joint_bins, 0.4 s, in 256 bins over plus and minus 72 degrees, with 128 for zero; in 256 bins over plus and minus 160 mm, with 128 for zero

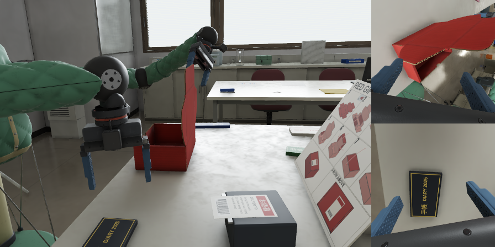R joints 97 43 -93 95 -89 90 -69, 849 -216 870, 7 -2 -100, 85 52 4, 104. L joints 75 60 -51 91 123 -87 17, 804 376 1018, 3 -75 -66, -31 -64 70, 95. Torso joints 465. Base. Camera 1190 -665 1142, -37 89 -28, 92 38 -3

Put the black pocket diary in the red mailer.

121 133 127 123 129 125 144 241 128 128 128 128 128 128 128 219 128 128 128 128
